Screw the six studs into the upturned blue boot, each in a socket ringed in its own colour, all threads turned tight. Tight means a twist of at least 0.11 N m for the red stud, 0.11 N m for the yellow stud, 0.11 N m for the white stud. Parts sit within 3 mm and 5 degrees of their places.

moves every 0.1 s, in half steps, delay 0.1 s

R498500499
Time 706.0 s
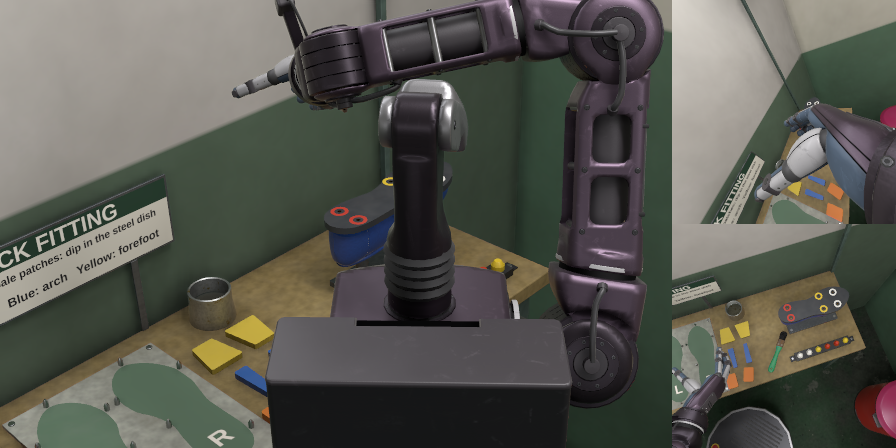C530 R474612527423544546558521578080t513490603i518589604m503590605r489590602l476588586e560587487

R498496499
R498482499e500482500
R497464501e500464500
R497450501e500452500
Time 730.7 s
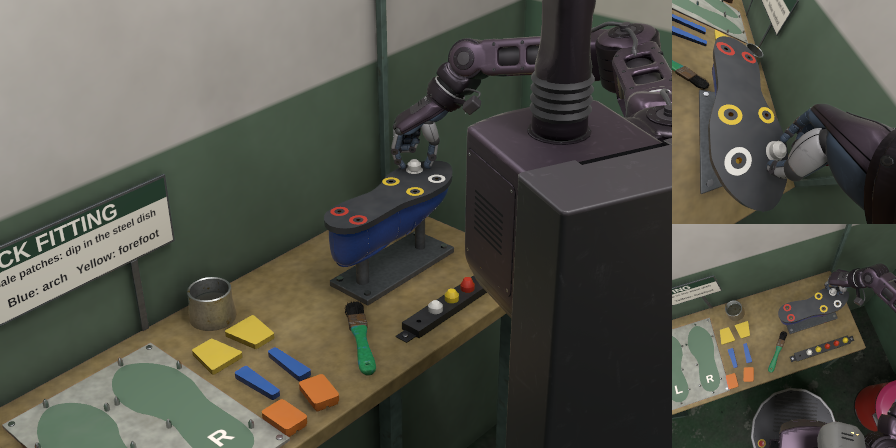C530 R521697639501600500400501493018t513518604i512560605m506536563r492534555l482533550e596641604

R500498496500436500500i501491501
R499498497500464500500t500505500i500495500
R499500497501498498500t500504500i500498499
R501500498503530499500t500502499i500495499
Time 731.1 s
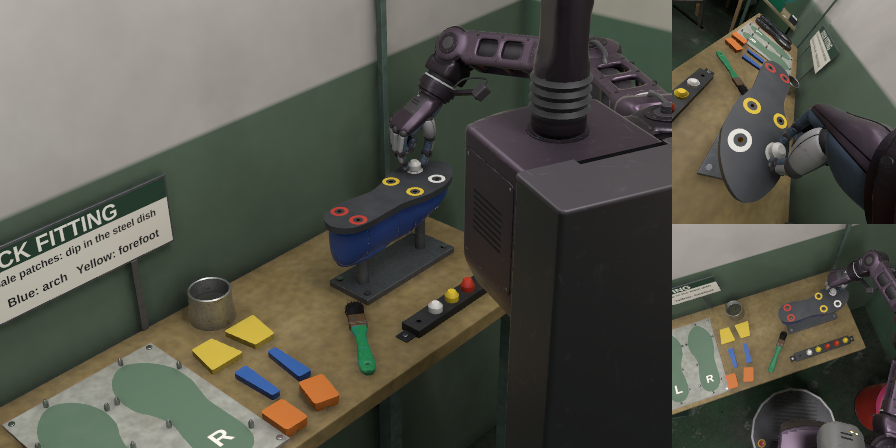C530 R521696639500600499413499451011t513522605i513554606m506536563r492534555l482533550e584644604

R501500498503560499500t500507498i501491498m500500498r500500499l500500499e568480502
R501500498500580500500t501511497i502486496m500500497r500500497l500500498
R501498498500590500500
R499498497500590500500i502486496m500500497r500500498l501500498e541434494
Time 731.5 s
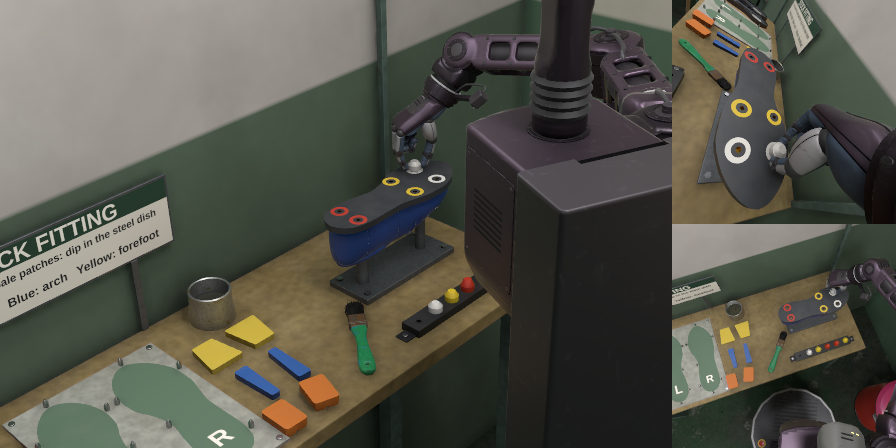C530 R521697639501600500400501491009t512523604i513553606m506537560r492534553l482533549e597639604

R499500497502582501500r500500498l501500498
R502500496502576501500t502511497i502487496m500500497r500500498
R502500496500570500500r500500498l500500498e481440493
R500500496500568500500e488476496
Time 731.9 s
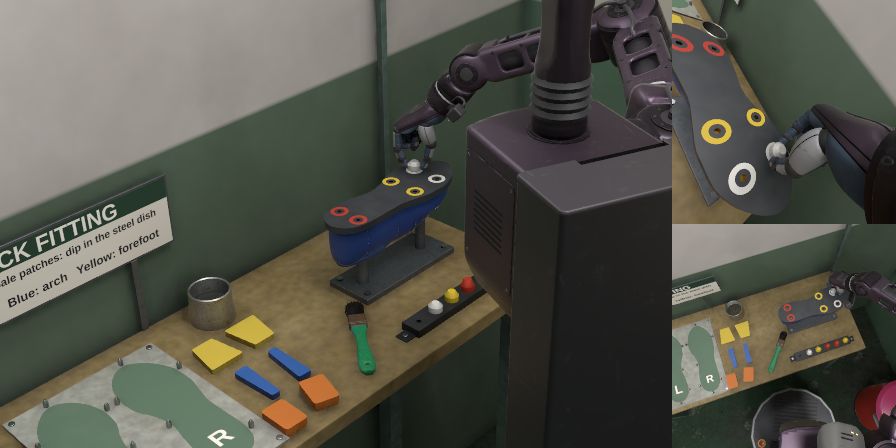C530 R521697639501600500411500545009t512523604i513553606m506537557r492534551l483533547e597624603

R500500496500578500500m500500497r500500498l500500498e496514503
R500500496502594501500
R499500497502606501500
R499500497502610501500m500501498r500501498l500501499e432504502
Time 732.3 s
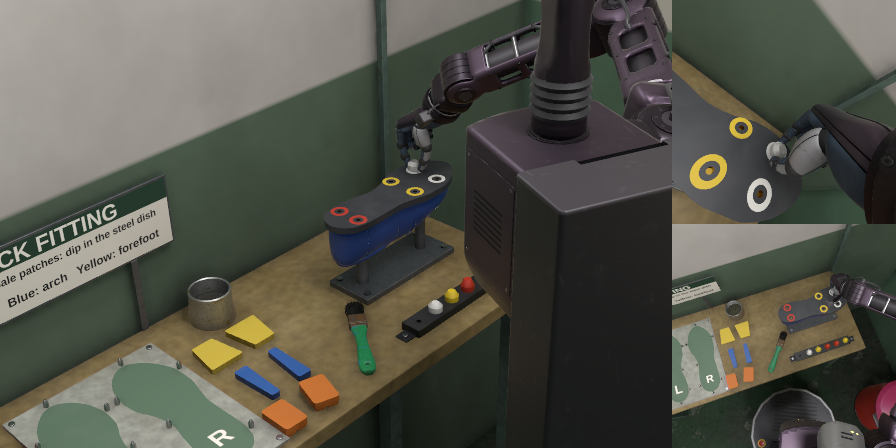C530 R521697639500600500449500586008t512524604i513553606m506537554r492534549l482533544e593627603

R499498497501614498500e411494496
R498500495501616498500e389478485
R498500495501608498500e388478478
R498498495501600498500t502508498i502489497r500501500e397486474
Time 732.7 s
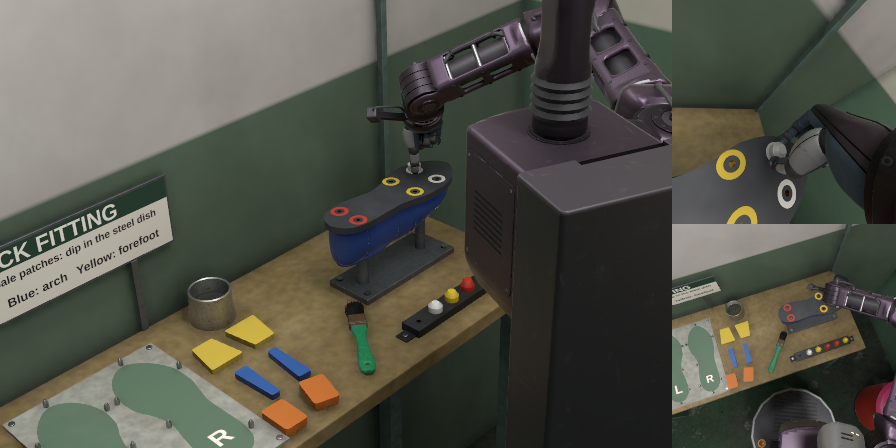C530 R521697639499600500515500599009t512524604i513553606m506538553r492535548l482534544e579625602

R498498495500578500500t501504499i501495499e419498478
R497498496500554500500t500499500i500501500r500499500e444500481
R497498496498520499500t500497500i499503500r500499500
R497500496499488497500t500495500i499504500
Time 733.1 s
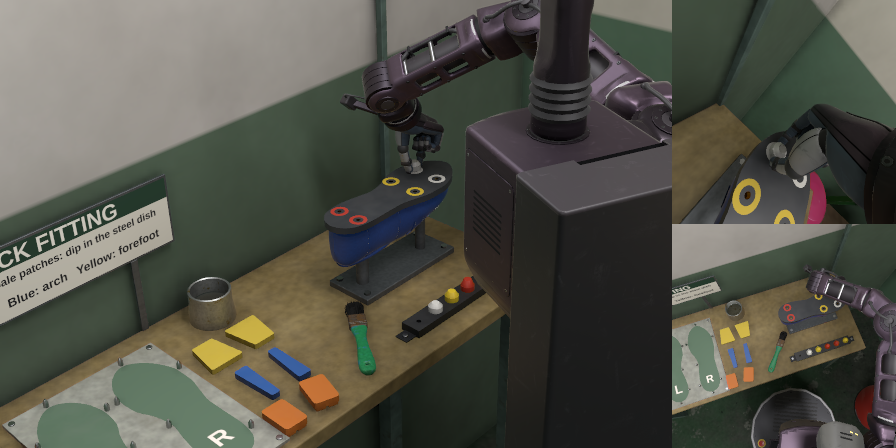C530 R521697639499600501566500575011t512523604i513555606m506538553r492535548l482534544e563623598

R499500497501452498500t501494500i500507499m500499504r500500502l500500502e530476503
R501500498500422500500t501497500m500500505r500499503l500499502
R502500496498402499500m499500505e588492521
R500500496498392499500i500501500m499500505r500500505l500499504e611520528
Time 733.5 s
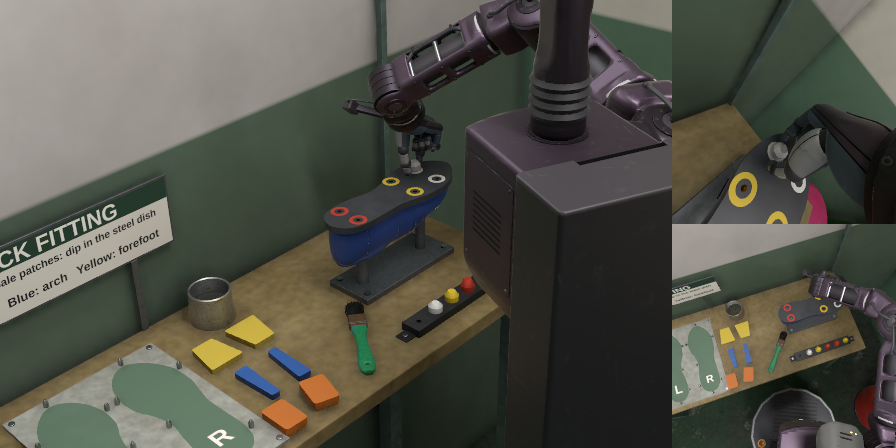C530 R521697639500600500542499591019t512518604i512561605m506537556r492534549l482533545e568619599

R501498498500388500500i500499500m500499504e615532524
R500498500499388502500i500498500m500499503
R499500497499392502500m500500502r499500502
R497498496499396502500l500500501e562516502
